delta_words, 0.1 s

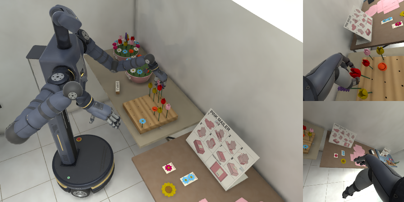R -154 824 687, 0 100 0, 100 0 0, 96, tips 15 -12 123, 21 106 124, 4 106 125, -13 107 122, -28 104 102. L 138 1118 1279, 0 100 0, -91 0 42, 16, tips 15 -24 124, 16 -66 125, 7 -43 65, -9 -41 57, -21 -41 53. Base. Camera 1321, 5 70 71, 100 -7 0

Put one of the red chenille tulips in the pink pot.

Rt500500500 L up 27 tipaway 0 close 15t500489498i501510498m500499498r499499499l500499498 B500500500
